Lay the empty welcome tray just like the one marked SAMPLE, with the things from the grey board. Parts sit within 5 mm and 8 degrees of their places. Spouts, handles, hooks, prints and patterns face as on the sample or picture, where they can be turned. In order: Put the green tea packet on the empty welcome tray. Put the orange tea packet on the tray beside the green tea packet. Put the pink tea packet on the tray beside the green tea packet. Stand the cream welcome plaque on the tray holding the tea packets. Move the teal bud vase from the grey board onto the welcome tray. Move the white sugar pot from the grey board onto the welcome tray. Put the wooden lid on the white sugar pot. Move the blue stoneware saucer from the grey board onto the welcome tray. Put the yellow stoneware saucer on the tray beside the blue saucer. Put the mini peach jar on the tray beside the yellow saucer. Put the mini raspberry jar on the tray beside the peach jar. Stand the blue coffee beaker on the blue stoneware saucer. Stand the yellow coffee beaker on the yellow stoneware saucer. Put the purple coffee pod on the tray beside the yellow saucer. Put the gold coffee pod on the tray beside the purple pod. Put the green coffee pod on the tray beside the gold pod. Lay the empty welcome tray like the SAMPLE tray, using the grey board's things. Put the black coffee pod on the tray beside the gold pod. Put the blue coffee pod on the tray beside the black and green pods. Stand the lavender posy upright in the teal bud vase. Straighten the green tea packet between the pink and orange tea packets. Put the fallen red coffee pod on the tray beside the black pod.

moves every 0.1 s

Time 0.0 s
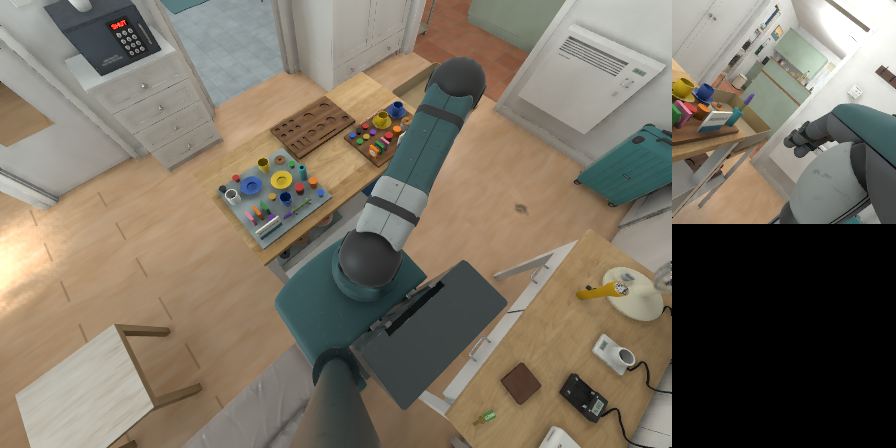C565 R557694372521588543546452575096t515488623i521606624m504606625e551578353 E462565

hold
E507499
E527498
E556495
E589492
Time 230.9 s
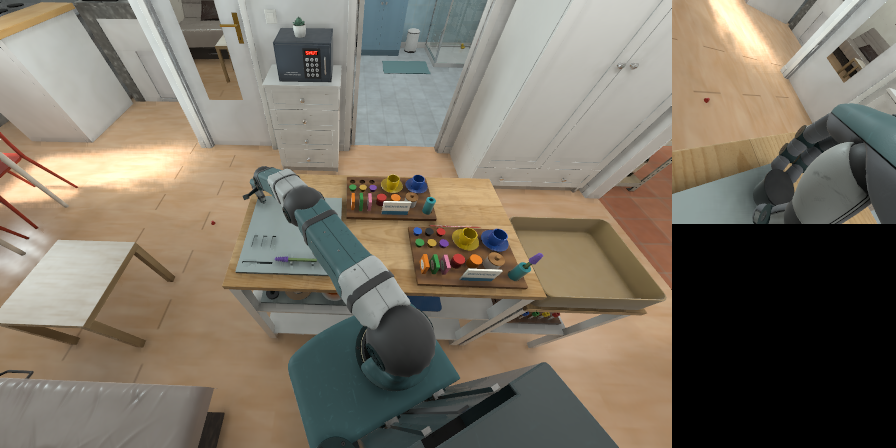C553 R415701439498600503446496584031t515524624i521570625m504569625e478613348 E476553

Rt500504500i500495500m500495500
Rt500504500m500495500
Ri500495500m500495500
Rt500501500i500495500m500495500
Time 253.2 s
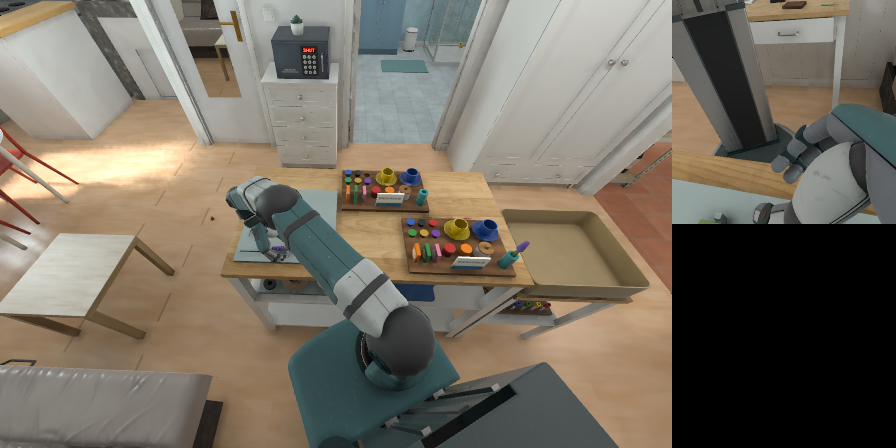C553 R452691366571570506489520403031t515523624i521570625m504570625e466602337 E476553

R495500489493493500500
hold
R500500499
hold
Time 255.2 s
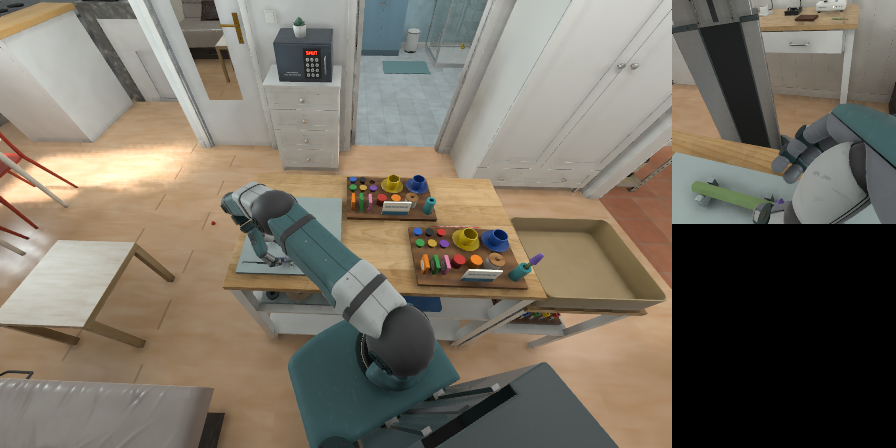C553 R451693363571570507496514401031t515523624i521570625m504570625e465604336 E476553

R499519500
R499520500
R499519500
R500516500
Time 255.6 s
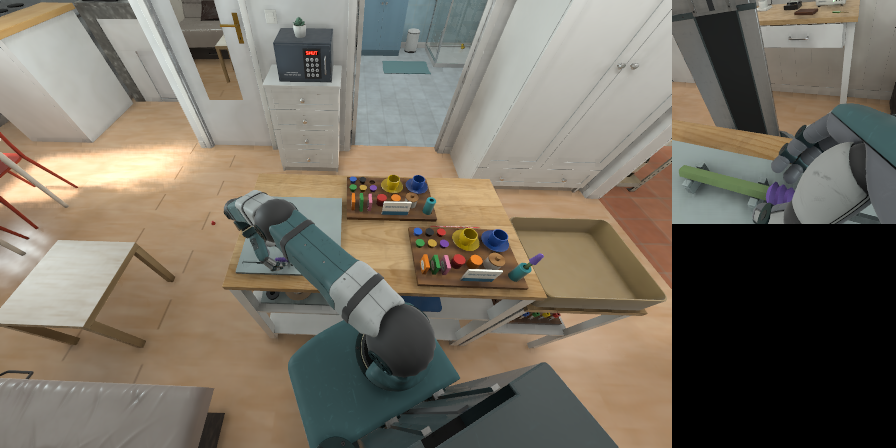C553 R450701363571570507496514401031t515523624i521570625m504570625e464611336 E476553

R500510500
R500503500
hold
Rt500504500i500497500m500496500
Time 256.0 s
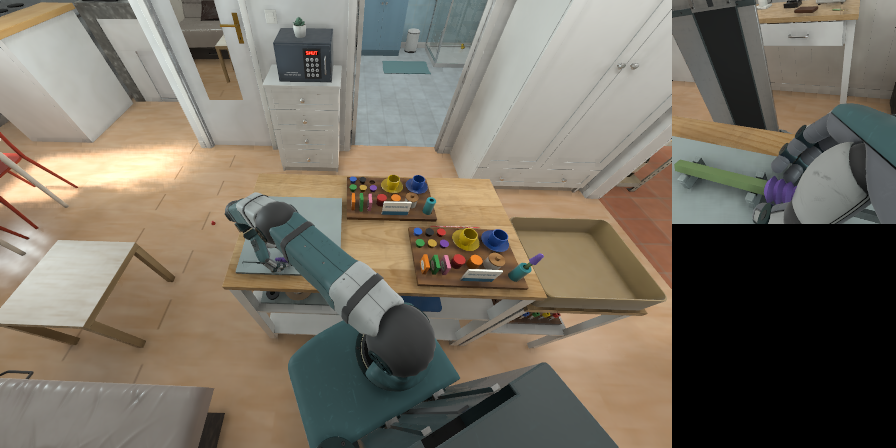C553 R450702363571570507496514401031t515523624i521570625m504570625e464613336 E476553

hold
Rt500504500m500496500
Rt500504500i500497500m500496500
Ri500497500m500496500
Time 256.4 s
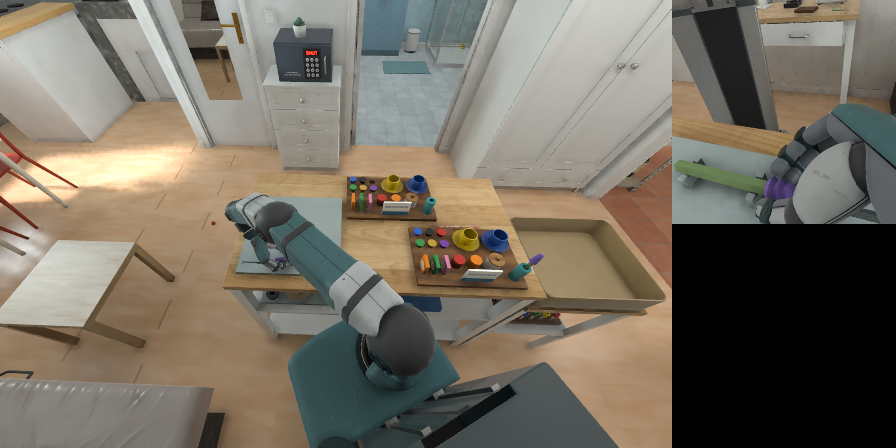C553 R450702363571570507496514401022t515529624i521566625m504565625e464613336 E476553

Rt500503500m500496500
Rt500503500i500497500m500496500
Rt500499500i500497500m500498500
Ri500497500m500501500
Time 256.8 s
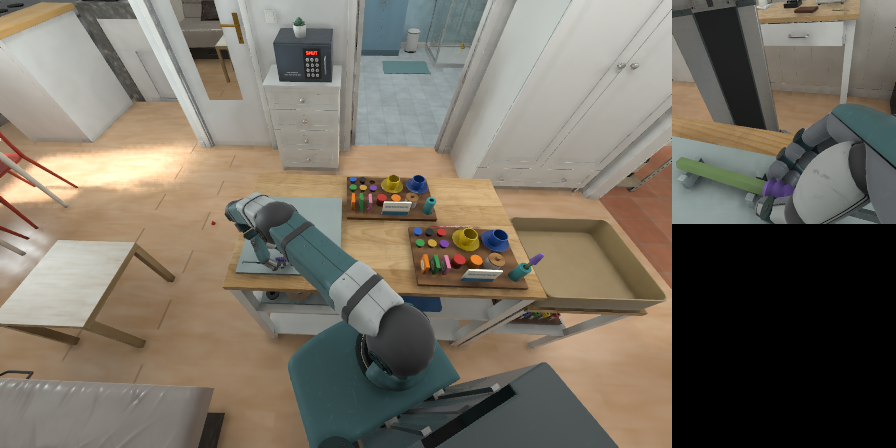C553 R450702363571570507496514401019t515529624i521563625m504562625e464613336 E476553

Rt500502500i500501500m500499500
Rt500505499i500501500
hold
Ri500499500m500498499
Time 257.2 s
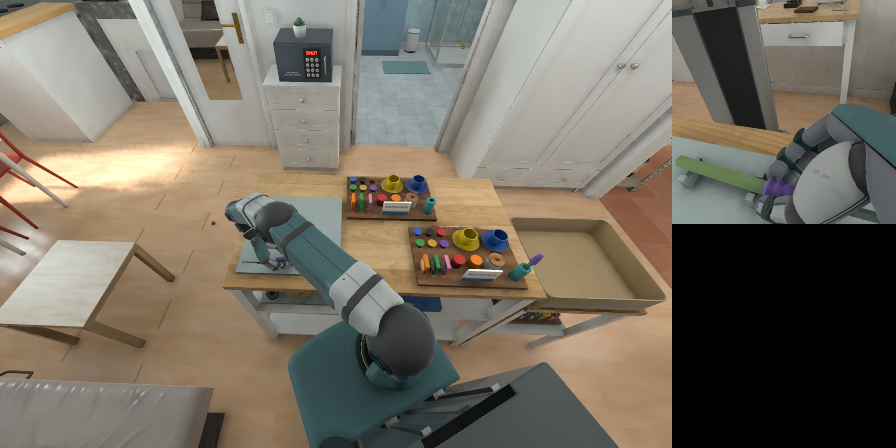C553 R450702363571570507496514401018t516530624i521564625m504562626e464613336 E476553

Ri500498500
hold
R500499500
R500492500
R500483500
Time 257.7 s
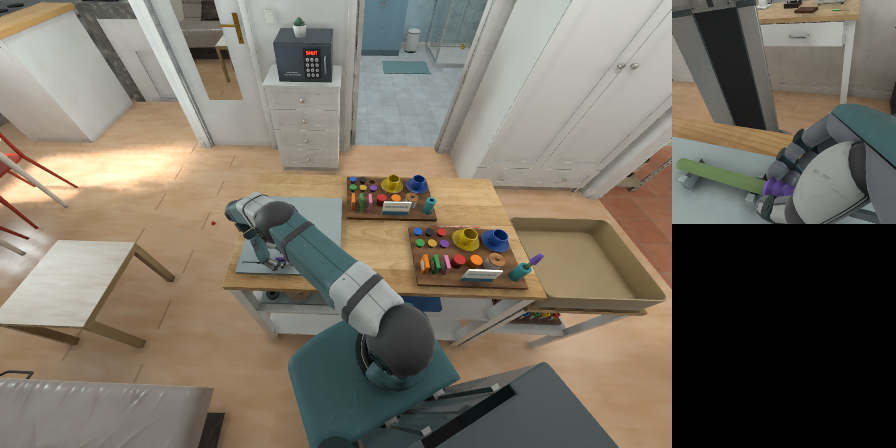C553 R451701363571570507496514401017t516530624i521563625m504562625e464612336 E476553

R500470500
R500462500
R500465500
R501475500
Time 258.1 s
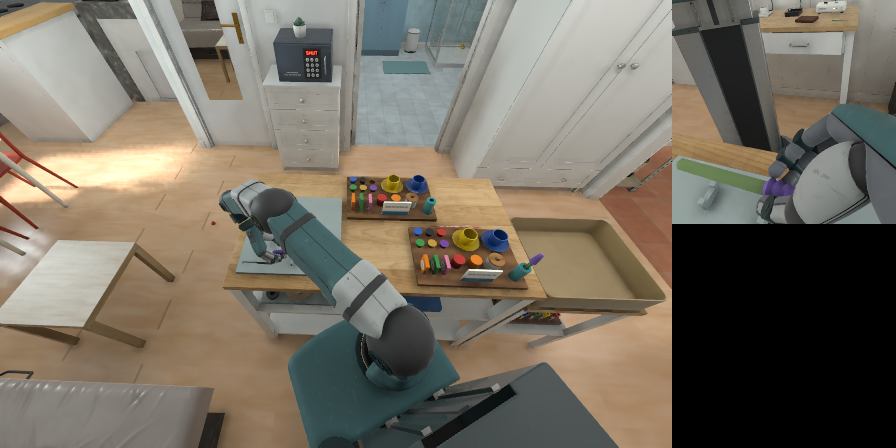C553 R450690363571571507496514401017t516530624i521563625m504562625e465601335 E476553

R501487500
R500495500
hold
hold
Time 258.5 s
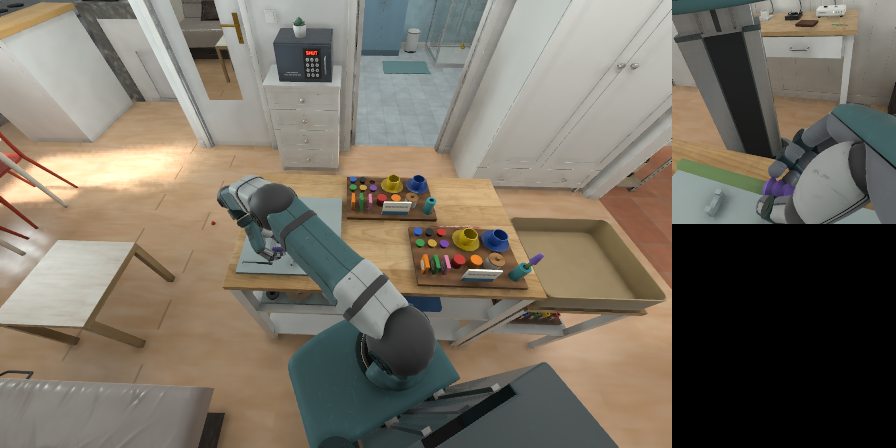C553 R451685363571570507496514401017t516530624i521563625m504562625e465598335 E476553

R500492500
R502484501
R509477504503503502500
R518477507507507503500
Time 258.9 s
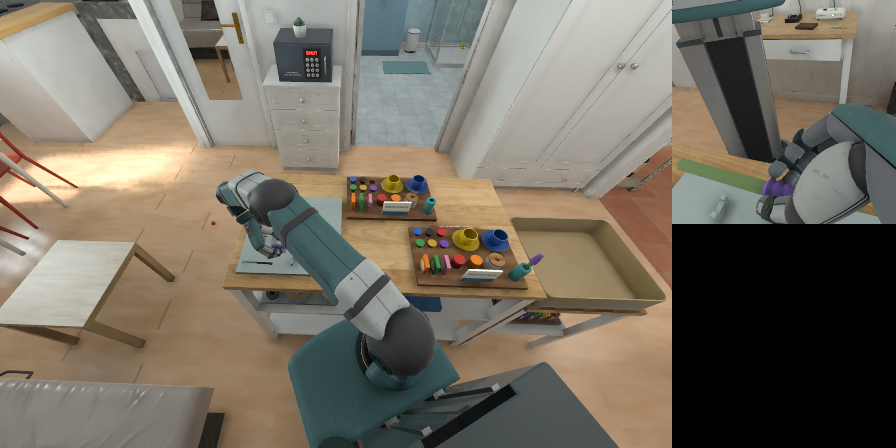C553 R452679363570571507494515401017t516530624i521563625m504562625e467593335 E476553

R528482511510511504500
R533489514511513504500
R535494515512514504500
R535495515513515504500
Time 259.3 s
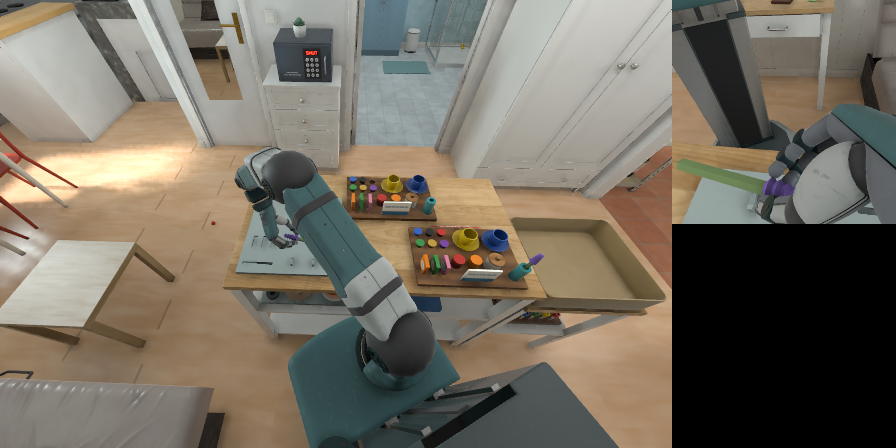C553 R464674368567574506476529407017t516530624i521563625m504562625e478578336 E476553

R535495514513515504500
R534494514513515504500
R533494514512514504500
R533495514512515503500
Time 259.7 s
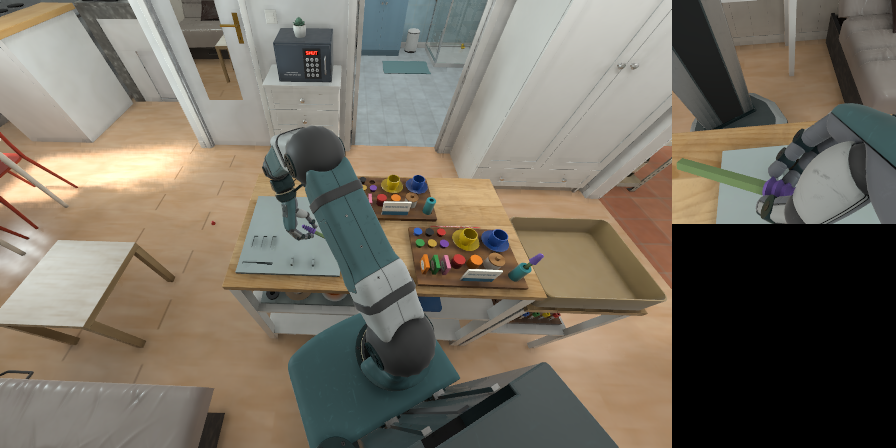C553 R478672374564577506456543421017t516530624i521563625m504562625e490566336 E476553

R533495514512515503500
R533495514512515503500
R532495513512515503500
R532495513512515502500
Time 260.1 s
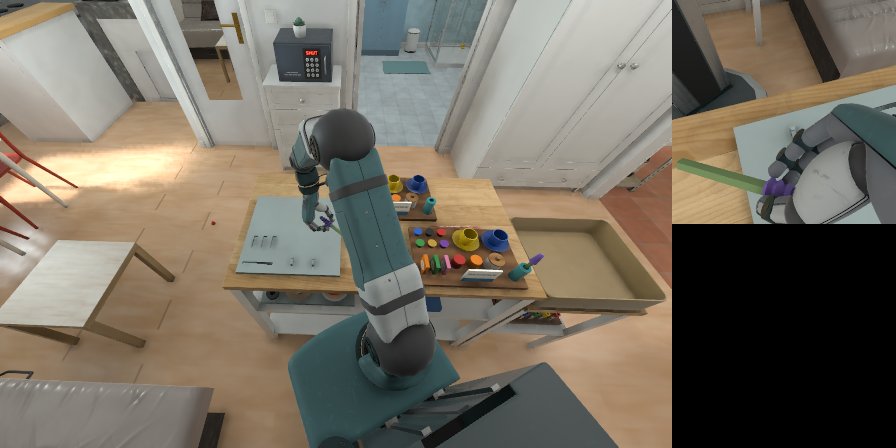C553 R492671380562578505439552441017t516530624i521563625m504562625e501558334 E476553

R532495513512515502500
R532495514512516502500
R532495514513516502500
R532495513512515502500
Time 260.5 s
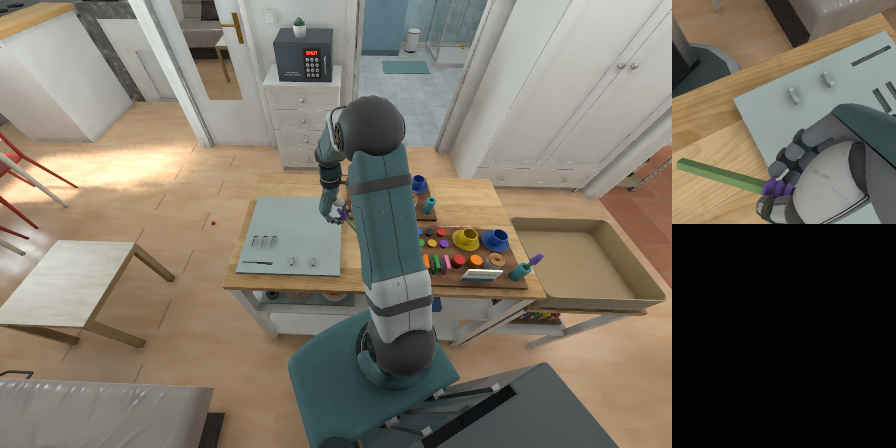C553 R505669386561579505426558466017t516530624i521563625m504562625e510553332 E476553

R532495513512515502500
R532495514512515502500
R533495514513515502500
R533495514513515501500
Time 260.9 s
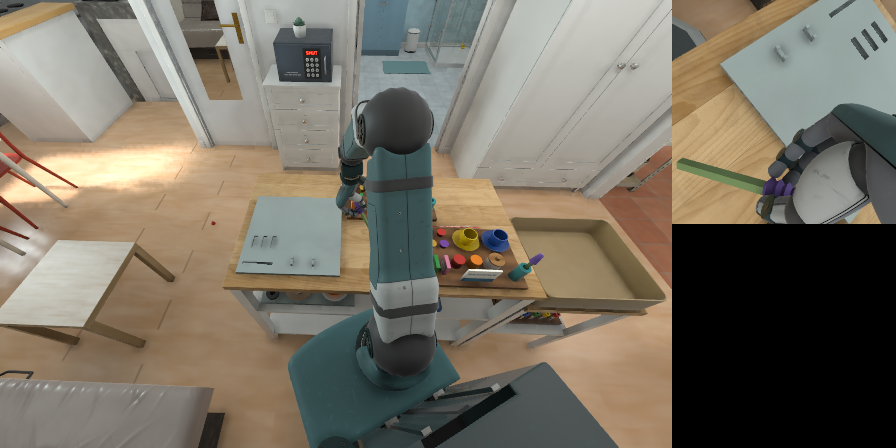C553 R519667391560580506420560493017t516530624i521563625m504562625e518549328 E476553

R534495514513515501500
R534495514512515501500
R535495514513515501500
R536495514513515501500
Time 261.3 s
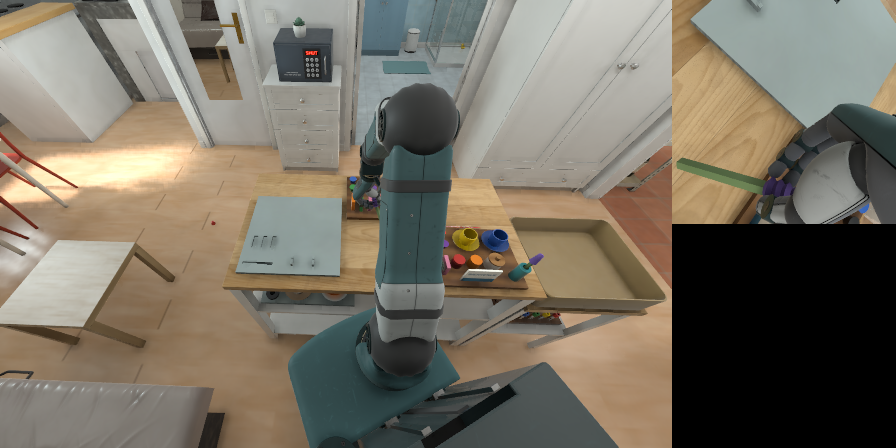C553 R533665397560580507421557521017t516530624i521563625m504562625e524546325 E476553

R536495514513515501500
R536495515514514501500
R537495515514514501500
R538495515514514500500
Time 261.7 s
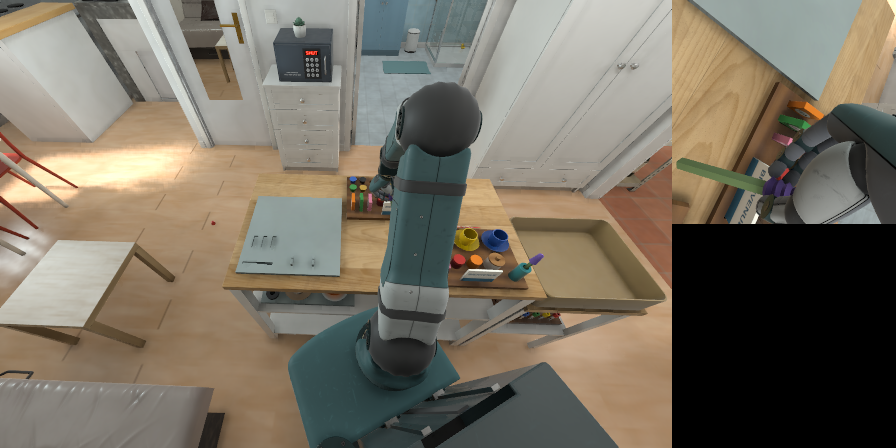C553 R547663403560579509427550547017t516530624i521563625m504562625e530545324 E476553

R539495515514514500500
R539495515514514500500
R539495515515514500500
R539495515515513500500
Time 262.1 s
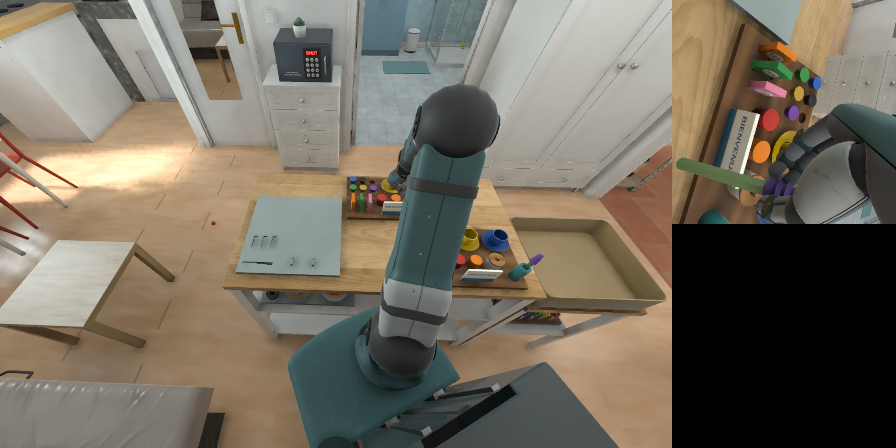C553 R561661409561578512437539567017t516530624i521563625m504562625e535546324 E476553

R539495515515513500500
R540495516516512500500
R541495516516512500500
R540495516516512500500
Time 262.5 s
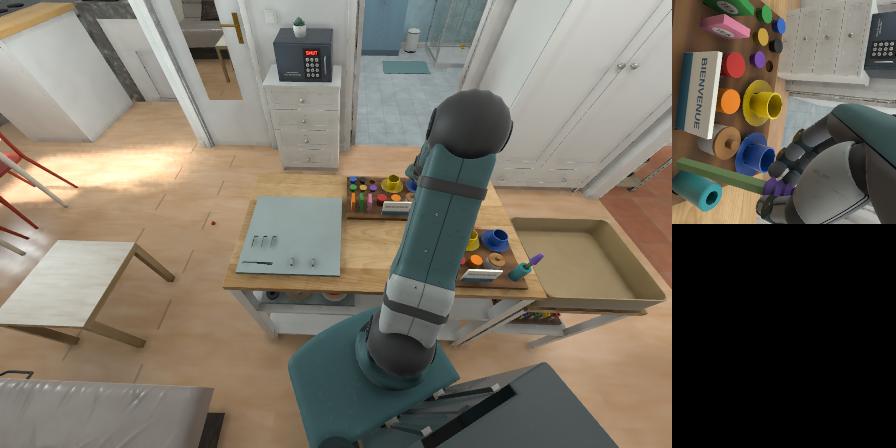C553 R577659416564575517451522584017t516530624i521563625m504562625e541549325 E476553

R538495515515510500500
R533496513513509499500
R522500508509506499500
R512503504505503499500
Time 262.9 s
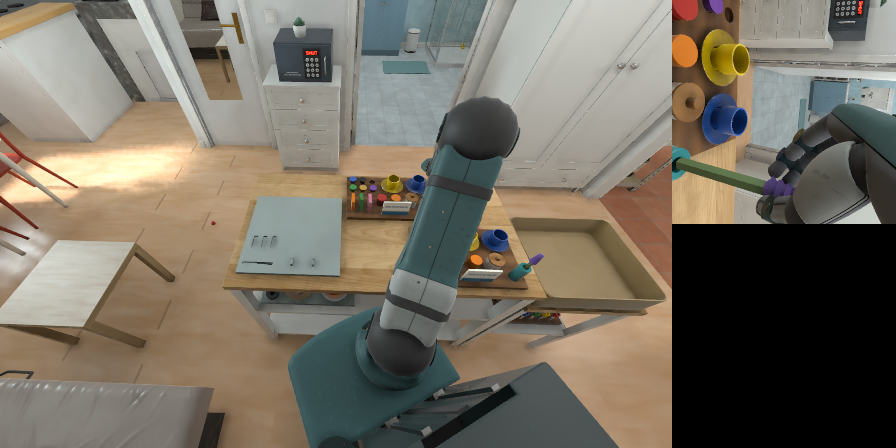C553 R591657422566571522463505593017t516530624i521563625m504562625e546552328 E476553

R504504501
R501502500
hold
hold
R500501501501500499500
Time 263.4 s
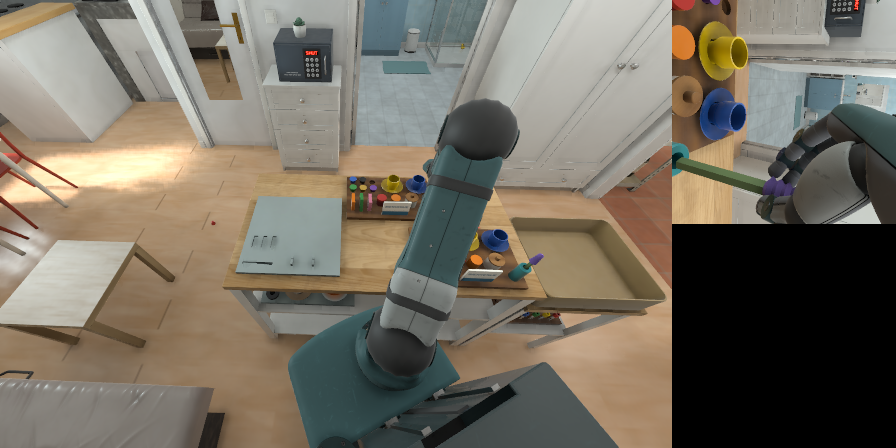C553 R593658422567570523464503593017t516530624i521563625m504562625e547553329 E476553

R500502502
R500505501501499499500
R499507501
R499509500
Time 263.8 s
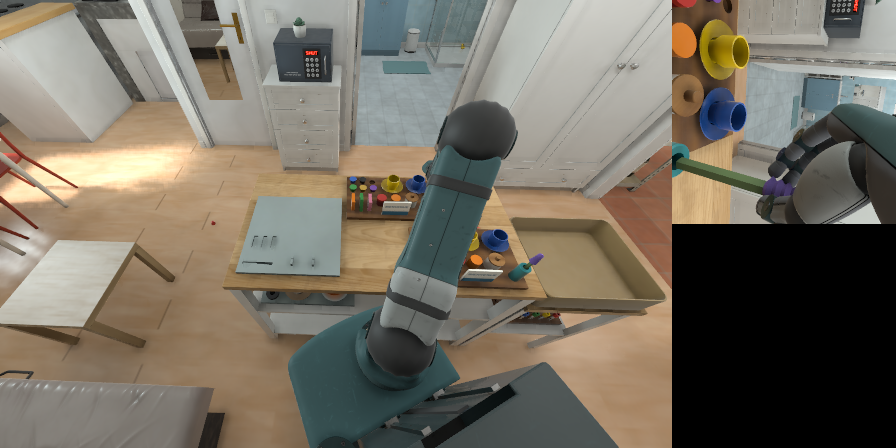C553 R593660423568569525464502593017t516530624i521563625m504562625e547554330 E476553

R500510500500500500500
R500515500
R500519500
R500523500
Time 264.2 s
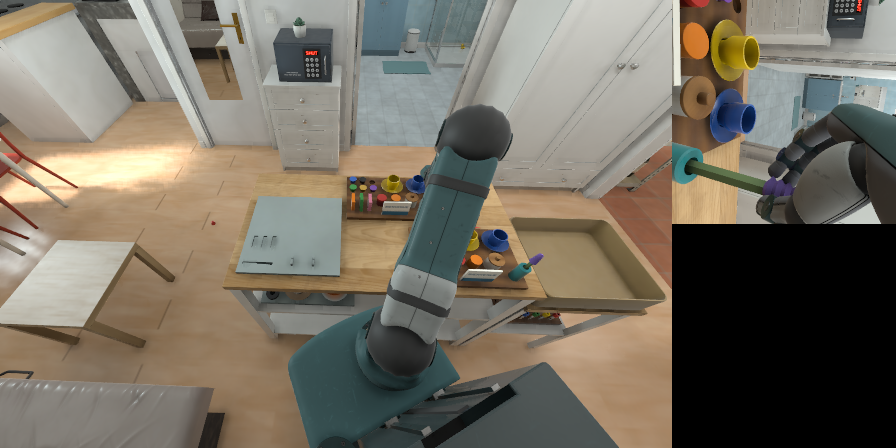C553 R593666423568569525464502593017t516530624i521563625m504562625e549557333 E476553

R500525500
R500523500
R500519500
R500515500
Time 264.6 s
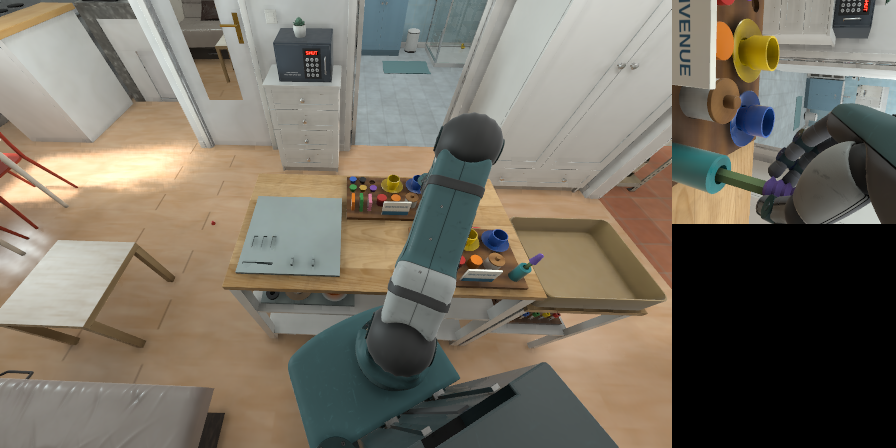C553 R593675423568569525464502593017t516530624i521563625m504562625e550563337 E476553

R500511500
hold
hold
R499500500
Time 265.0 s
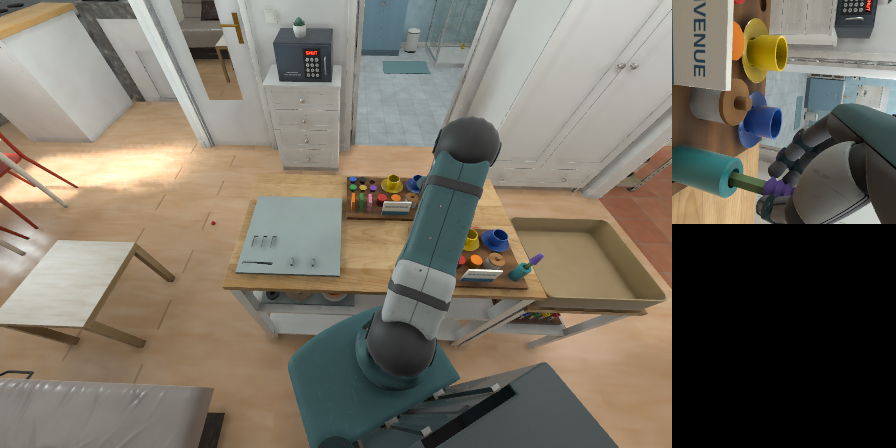C553 R593678423568569525464502593017t516530624i521563625m504562625e551565339 E476553

hold
hold
hold
Rt500501500m500499500
Rt500501500i500499500m500499500
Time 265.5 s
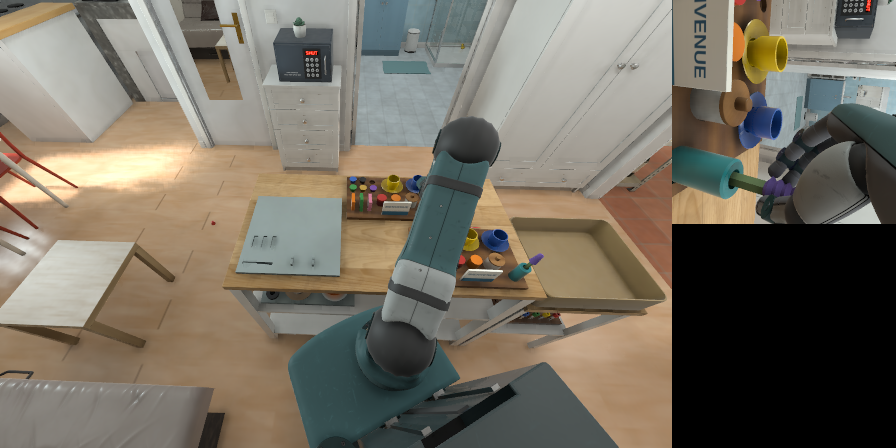C553 R593678423568569525464502593018t516530624i521563625m504562626e551565339 E476553

Rt500498500i500502500m500502500
Rt500496500i500505500m500505500
Rt500493500i500507500m500509500
Rt500495500m500507500
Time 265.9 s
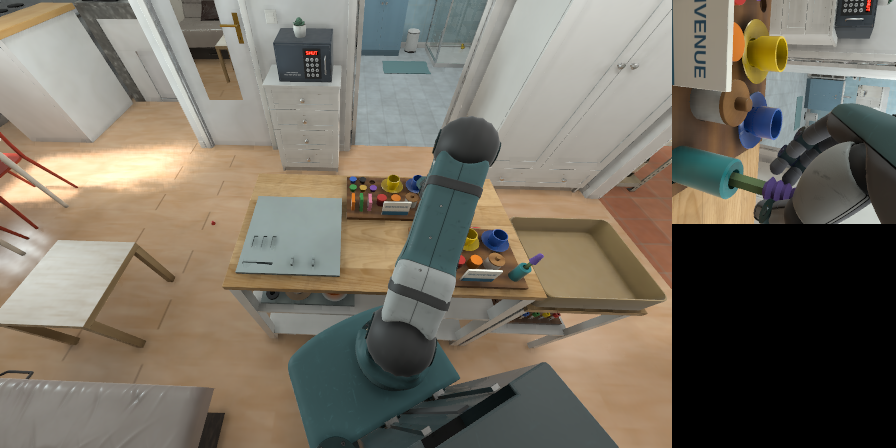C553 R593678423568569525464502593029t515525624i521569626m504568626e551565339 E476553

hold
hold
R498496499
R493490497500499500500
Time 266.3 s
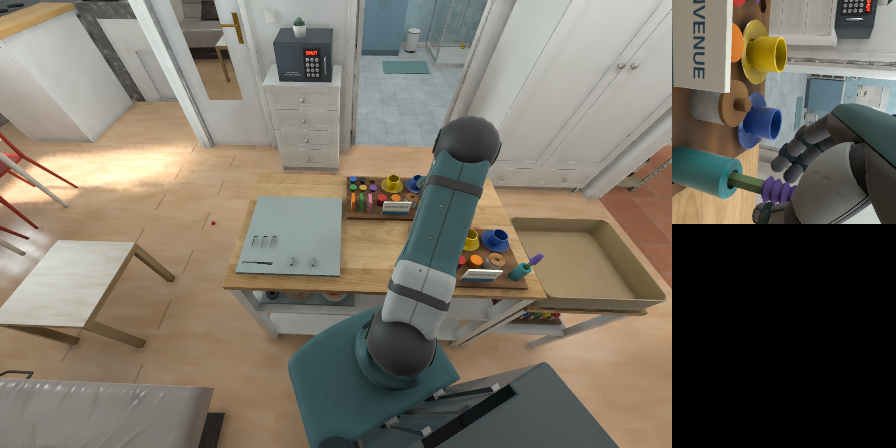C553 R592677422568569525464502593032t515524624i521571626m504571625e551565338 E476553

R488483495500498500500
R484479494500498500500
R485477494500498500500
R490478496
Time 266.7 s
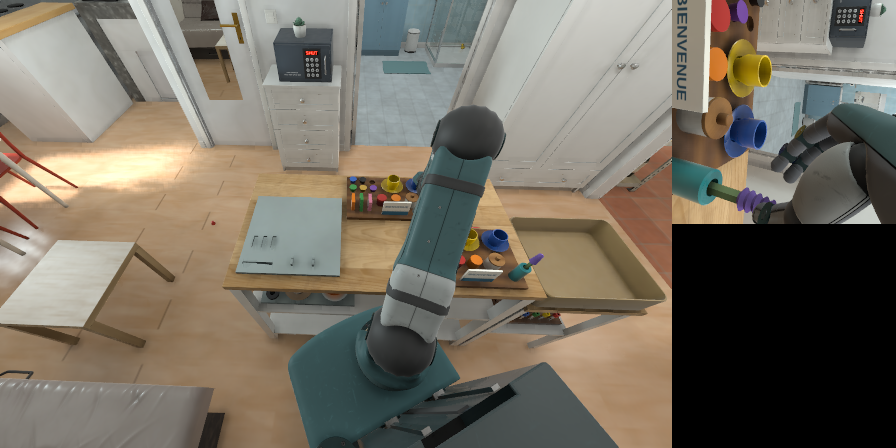C553 R587669420567569527461502592032t515524624i521571626m504571625e547558334 E476553

R492478499499500502500
R490478502499501505500
R482482504498502509500t500488500i500511500m500511500
R471491507497504513500t500486500i500513500m500513500
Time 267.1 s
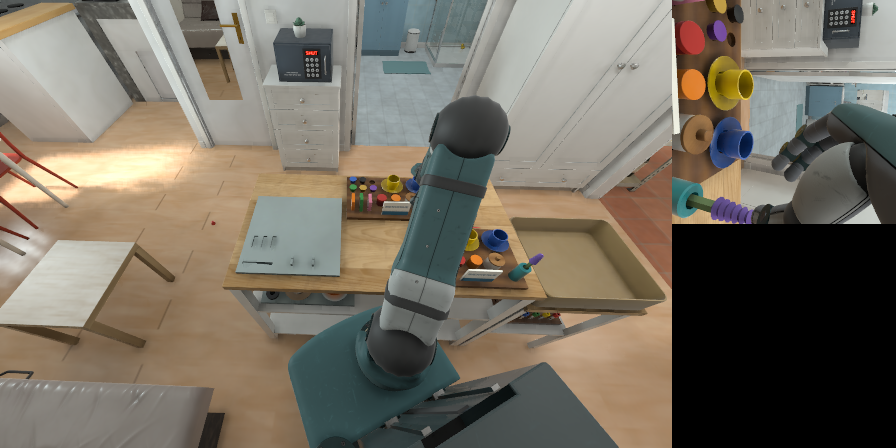C553 R581661421561575524463501593042t515519624i521576626m504576626e543552329 E476553

R463501509496505517500
R460508510495507518500
R459510510494508518500
R457511510494508518500
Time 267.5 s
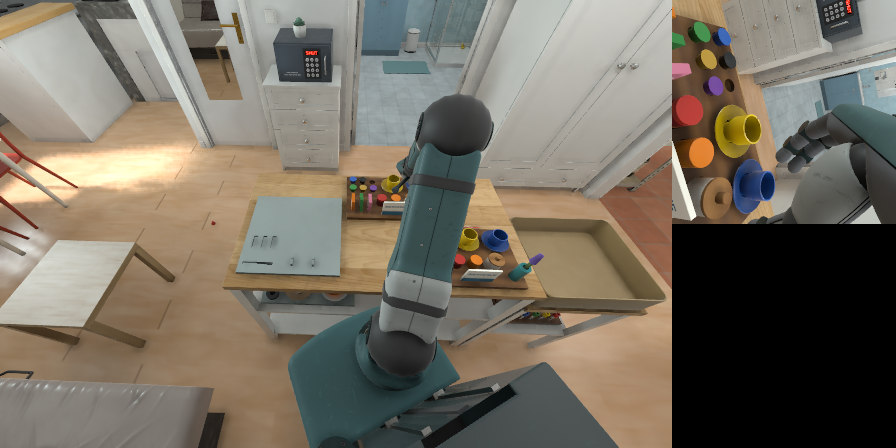C553 R564665425543590513472499596059t515510624i521583626m504584626e539552331 E476553

R457511510493509517500
R456511510493509516500
R456511511492510515500
R455511511492510515500
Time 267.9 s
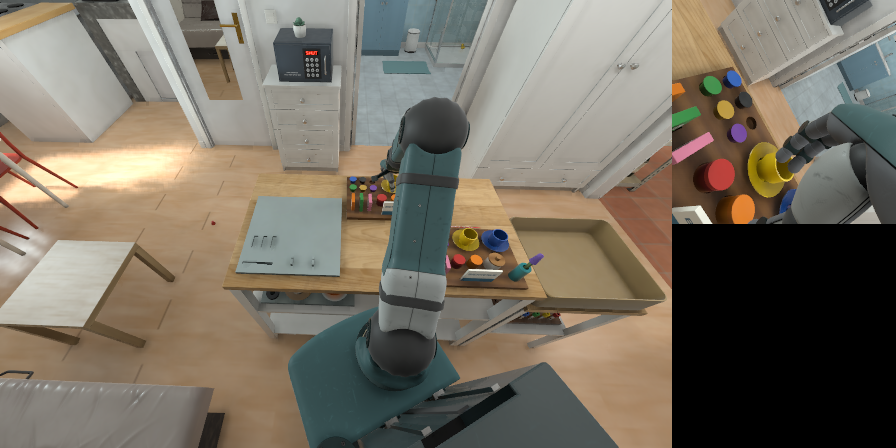C553 R546669428522598499485505599059t515510624i521583626m504584626e534556336 E476553

R455512511491511514500
R455513511491512513500
R459517510491511511500
R465523507492509508500
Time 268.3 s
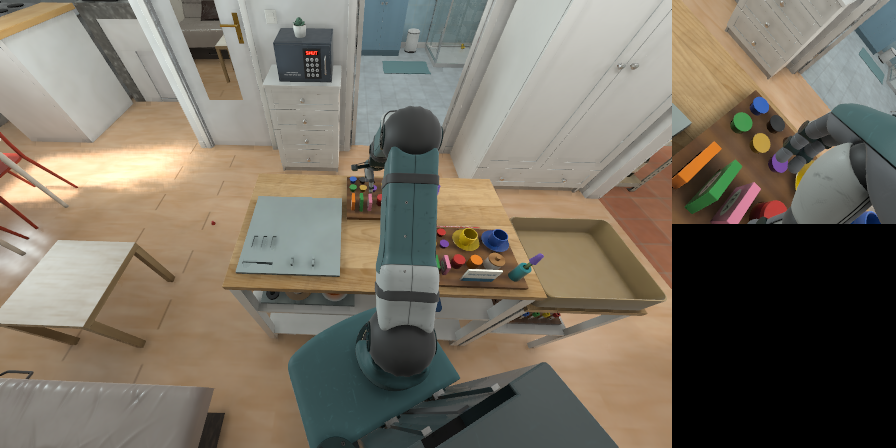C553 R531675431505599485498515599059t515510624i521583626m504584626e528563342 E476553

R476525505495506506500
R487523503498504503500
R494517501
R498509500500500500500
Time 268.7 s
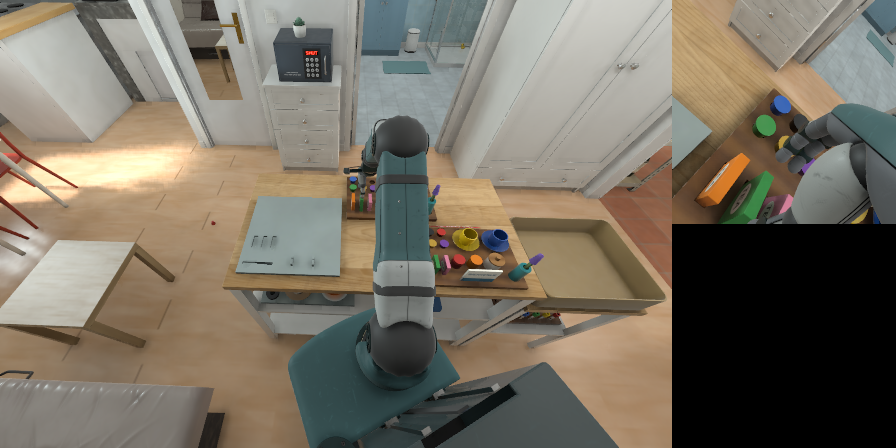C553 R523684433499598480503520598059t515510624i521583626m504584626e526569347 E476553

hold
R500499500500500500500
hold
R500503499
R501508499
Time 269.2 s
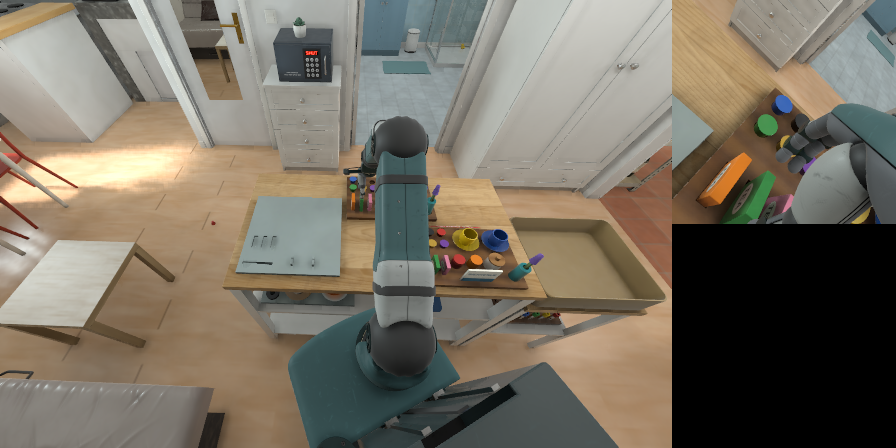C553 R523685432499598480503520598059t515510624i521583626m504584626e526570348 E476553

R501514498500501500500
R501517499
R500517499
R500515500
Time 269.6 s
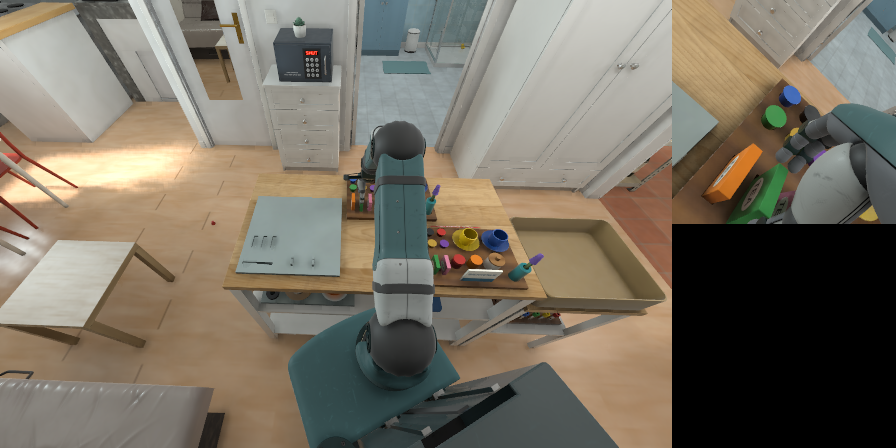C553 R524691432499598480503520598059t515510624i521583626m504584626e526573350 E476553

R500511500
hold
hold
hold
